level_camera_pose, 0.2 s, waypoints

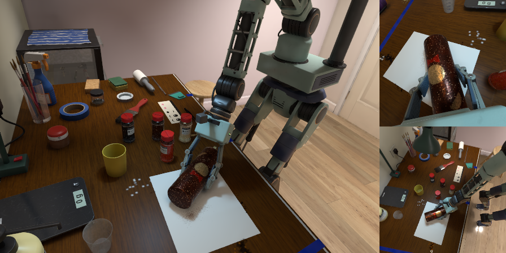R 57 536 533, -29 82 -50, -86 -1 50, 71. Camera 568, 4 56 83, 100 -7 0
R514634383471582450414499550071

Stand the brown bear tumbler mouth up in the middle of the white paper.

R514632383470582451414500551056
